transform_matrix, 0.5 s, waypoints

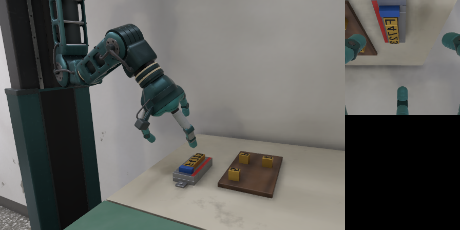R 351 95 953, -11 55 -83, -93 23 27, 112, tips 0 -63 153, 58 33 153, -54 31 153. Camera 746 -367 1129, -64 73 -22, 76 65 -4
matrix: -0.339 -0.934 -0.108 0.351 -0.806 0.229 0.546 0.095 -0.486 0.273 -0.830 0.953; gripper: 0.112; thumb: 0.000 -0.063 0.153; index: 0.058 0.033 0.153; middle: -0.054 0.031 0.153

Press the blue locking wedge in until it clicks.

matrix: -0.338 -0.934 -0.118 0.288 -0.806 0.223 0.549 0.073 -0.486 0.280 -0.828 1.002; gripper: 0.135; thumb: 0.000 -0.076 0.153; index: 0.066 0.039 0.153; middle: -0.067 0.039 0.153
